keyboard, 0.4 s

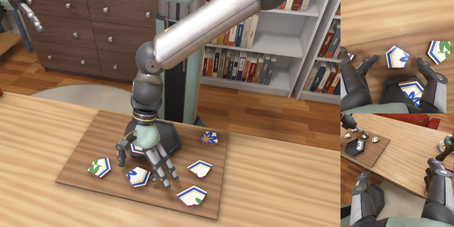R -486 423 797, 20 64 -74, -97 0 -26, 126, tips 0 -75 145, 23 74 147, 0 74 147, -23 74 147. L -90 635 432, -15 92 -35, -87 4 49, 85, tips 0 52 145, 23 -103 129, 0 -51 147, -23 -103 129. Base. Camera 693, 0 70 71, 100 0 0

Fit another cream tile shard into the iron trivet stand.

L> f2 s1
